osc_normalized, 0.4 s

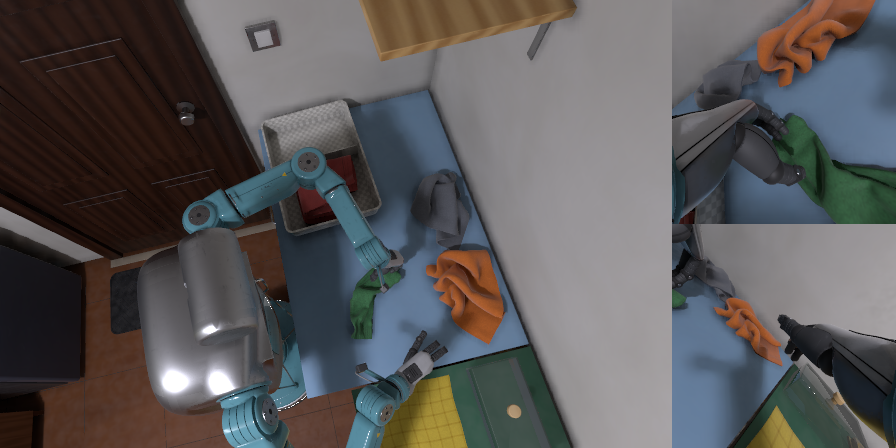R 520 -242 903, 36 10 -93, 89 24 38, 0, tips 64 96 80, 23 81 105, 5 85 111. L 507 23 853, -33 -9 -94, -91 -23 34, 55, tips 15 -12 124, 21 -82 125, 4 -82 125. Base. Camera 358 -256 2044, 5 37 -93, 95 -32 -7

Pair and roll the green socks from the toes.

[0.001, 0.000, -0.007, 0.000, 0.000, 0.000, 1.00, 0.000, 0.000, 0.000, 0.000, 0.000, 0.000, 0.000, 0.000, 0.000, 0.000, 0.001, -0.006, 0.000, 0.000, 0.000, -0.15, 0.000, 0.000, 0.000, 0.000, 0.000, 0.000, 0.000, 0.000, 0.000, 0.000, 0.000, 0.000]
